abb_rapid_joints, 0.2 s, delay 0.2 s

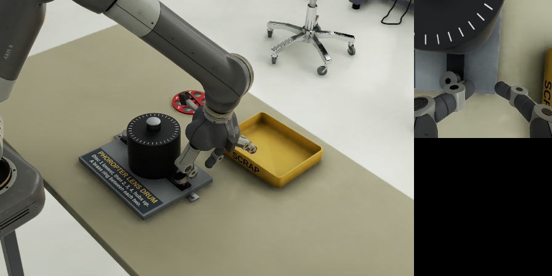R joints 34 21 -10 109 -2 71 -67, 437 -270 51, 3 25 -97, 99 -11 0, 27, tips 0 -23 174, 30 125 157, 0 27 178, -30 125 157. Torso joints 656. Camera -417 -1040 1043, 59 52 -62, 68 -73 3
MoveAbsJ [34.5,20.8,-9.6,109.2,-2.3,71.0,-67.2], vmax, fine, tool0;
g_MoveTo 27.3;
Set_thumb [0.0,-23.5,174.4];
Set_index [30.3,124.8,156.5];
Set_middle [0.0,27.2,177.9];
Set_ring [-30.3,124.8,156.5];
Set_torso [656.0];

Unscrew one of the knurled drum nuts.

MoveAbsJ [33.9,16.5,-9.7,116.2,-1.2,67.9,-66.1], vmax, fine, tool0;
g_MoveTo 35.5;
Set_thumb [0.0,-33.0,176.8];
Set_index [30.3,125.6,156.9];
Set_middle [0.0,27.1,178.3];
Set_ring [-30.3,125.6,156.9];
